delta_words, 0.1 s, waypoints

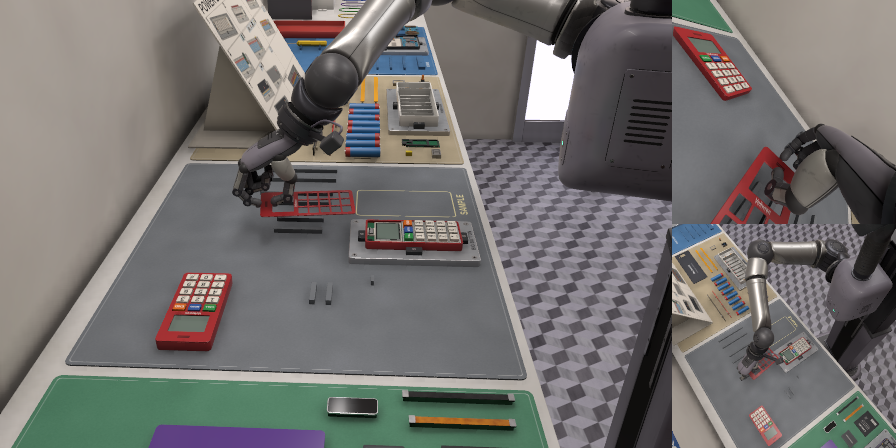R -102 426 784, 1 100 -1, -100 1 -4, 5, tips 14 26 90, 15 50 92, 6 37 55, -8 34 49. Base. Camera 473, 0 50 87, 100 1 0

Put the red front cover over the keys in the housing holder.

R right 112 up 1 near 20 cw 1 close 5t501504498i500496498m500501498r500502498 B501500499
